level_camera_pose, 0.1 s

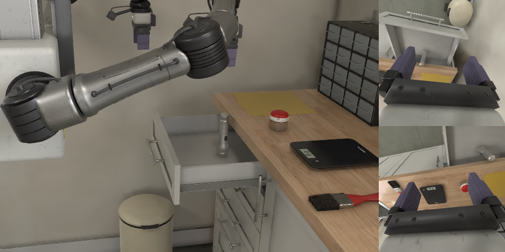R 103 304 1241, 0 100 0, -22 0 97, 94. L -153 328 1515, 0 100 0, -22 0 97, 94. Base. Camera 1494, 1 38 92, 100 -3 0
R526576560500600500478500597094 L462582629500600500478500597094 B500500500

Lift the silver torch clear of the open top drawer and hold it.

L461582629500600500478500597094 B543499501
